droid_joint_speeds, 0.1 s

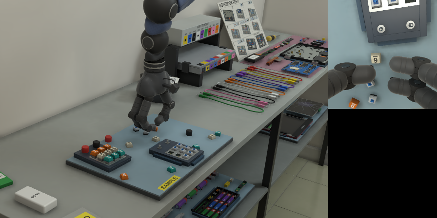R joints 103 8 -116 100 -69 9 102, 700 75 68, -1 -7 -100, 22 97 -7, 16, tips 0 -20 159, 15 18 160, -15 18 160. Torso joints 685. Base. Camera 38 1236 654, 44 -82 -37, -86 -50 7

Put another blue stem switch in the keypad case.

[-0.02, -0.09, -0.12, -0.54, -0.18, 0.20, -0.12, 0.89, 0.000, 0.000, 0.000, 0.000, 0.000, 0.000, 0.000, 0.000, 0.000, -0.002, 0.000, 0.000, 0.00]
